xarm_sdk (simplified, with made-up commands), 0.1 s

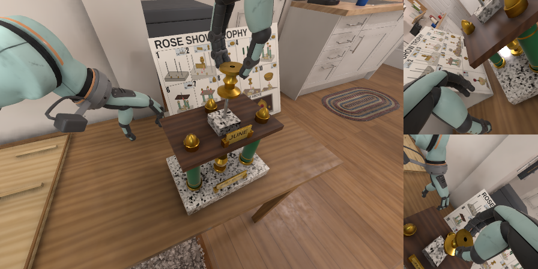R 524 -42 291, 2 0 -100, 80 60 2, 28, tips 13 18 105, 19 59 106, 5 59 105. L 560 128 130, 1 -1 -100, -69 73 -1, 55, tips 13 -5 105, 20 -73 105, 5 -73 105. Base. Head 0 21. Camera 316 0 373, 68 0 -73, 0 -100 0
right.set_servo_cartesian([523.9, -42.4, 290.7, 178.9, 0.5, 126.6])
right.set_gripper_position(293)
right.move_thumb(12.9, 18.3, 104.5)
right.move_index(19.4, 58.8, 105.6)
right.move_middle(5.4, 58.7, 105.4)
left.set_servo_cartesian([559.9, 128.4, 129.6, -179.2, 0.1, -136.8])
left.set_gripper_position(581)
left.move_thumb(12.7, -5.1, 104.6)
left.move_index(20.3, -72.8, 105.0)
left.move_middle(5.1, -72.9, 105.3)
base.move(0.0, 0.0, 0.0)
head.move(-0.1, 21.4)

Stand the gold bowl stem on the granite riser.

right.set_servo_cartesian([524.1, -41.9, 287.2, 178.9, 0.5, 126.6])
right.set_gripper_position(134)
right.move_thumb(12.3, 32.4, 101.5)
right.move_index(18.4, 51.0, 104.1)
right.move_middle(5.2, 52.8, 103.0)
left.set_gripper_position(585)
left.move_thumb(12.7, -5.0, 104.6)
left.move_middle(5.1, -73.0, 105.3)
base.move(0.0, -0.2, 0.0)
